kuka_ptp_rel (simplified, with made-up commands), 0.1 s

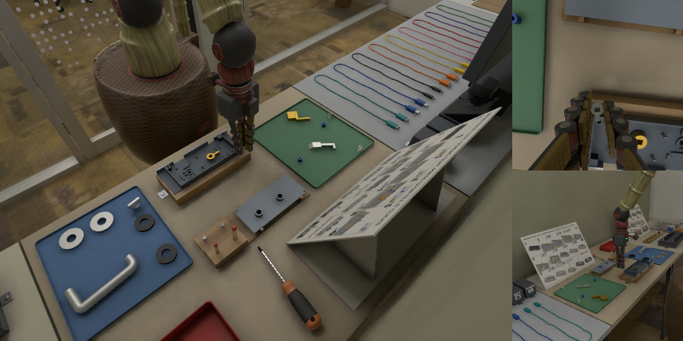R joints 13 2 35 110 1 33 -11, 458 -97 901, 0 1 -100, -5 -100 -1, 13. Torso joints 193. Base. Camera 826 -517 1479, -39 50 -77, 80 60 -1

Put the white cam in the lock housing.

PTP_REL {A1 1.57, A2 -0.51, A3 0.02, A4 0.55, A5 -0.13, A6 -0.06, A7 -8.45}
GRIP(6.8)
